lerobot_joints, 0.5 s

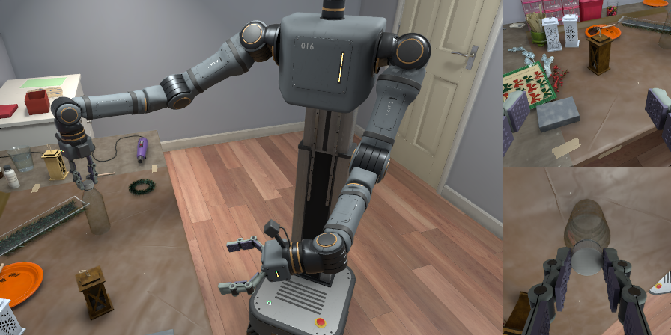R joints 36 47 51 37 -96 76, 492 -604 215, 0 0 -100, -97 25 0, 30. L joints 27 -7 60 69 -67 -86, 631 -47 229, 33 -91 -27, -94 -34 1, 106. Torso joints 812. Camera 1093 231 807, -78 -36 -52, -42 91 0
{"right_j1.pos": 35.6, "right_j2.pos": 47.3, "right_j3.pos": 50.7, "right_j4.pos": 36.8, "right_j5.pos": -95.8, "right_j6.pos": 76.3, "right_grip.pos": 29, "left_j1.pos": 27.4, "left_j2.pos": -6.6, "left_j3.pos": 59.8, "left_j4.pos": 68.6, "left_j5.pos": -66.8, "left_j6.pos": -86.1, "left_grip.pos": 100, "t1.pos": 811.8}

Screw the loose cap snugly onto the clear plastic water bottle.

{"right_j1.pos": 35.7, "right_j2.pos": 46.1, "right_j3.pos": 47.9, "right_j4.pos": 35.7, "right_j5.pos": -93.0, "right_j6.pos": 75.2, "right_grip.pos": 0, "left_j1.pos": 27.4, "left_j2.pos": -6.6, "left_j3.pos": 59.8, "left_j4.pos": 68.6, "left_j5.pos": -66.8, "left_j6.pos": -86.1, "left_grip.pos": 100, "t1.pos": 811.8}
